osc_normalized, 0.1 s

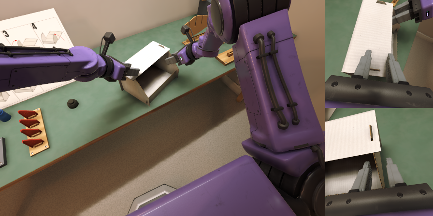R 643 -309 95, 67 37 -64, 48 -88 -1, 34. L 583 -110 155, 36 -68 -64, -89 -46 0, 34. Camera 115 -29 579, 50 -23 -83, -41 -91 0

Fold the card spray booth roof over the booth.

[-0.004, -0.002, 0.004, 0.000, 0.000, 0.000, 0.28, -0.002, 0.001, 0.003, 0.000, 0.000, 0.000, 0.28]
